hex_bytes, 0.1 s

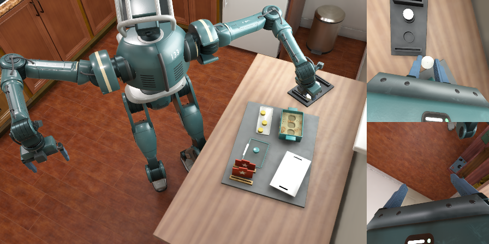R -568 992 595, 0 100 0, 93 0 37, 110. L 487 1120 974, 36 92 19, 47 0 -88, 30. Base. Camera 1221, -6 79 61, 100 8 0

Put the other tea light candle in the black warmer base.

8008008008008008000008C572589083F7F575FC2A800800800
